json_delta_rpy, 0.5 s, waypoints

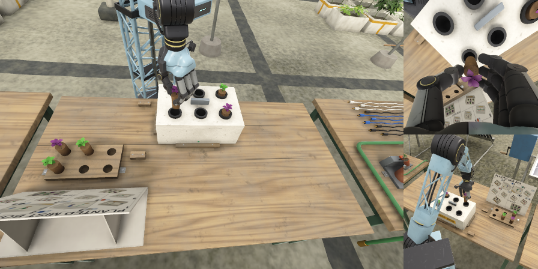R 502 -395 249, 2 1 -100, 100 7 2, 31, tips 0 -27 176, 30 24 178, 0 27 178, -30 23 178. Camera 859 -771 716, -30 51 -81, 77 63 12

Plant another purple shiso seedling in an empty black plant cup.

{"arm": {"position": {"x": -2.8, "y": 0.2, "z": -56.0}, "rotation": {"roll": 0.1, "pitch": 0.1, "yaw": 0.1}, "grip": 0.11, "thumb": {"thumb_x": 0.0, "thumb_y": 4.1, "thumb_z": -0.9}, "index": {"index_x": 0.0, "index_y": -0.1, "index_z": 0.1}, "middle": {"middle_x": 0.0, "middle_y": -5.4, "middle_z": -1.2}, "ring": {"ring_x": 0.0, "ring_y": -0.1, "ring_z": 0.1}}}
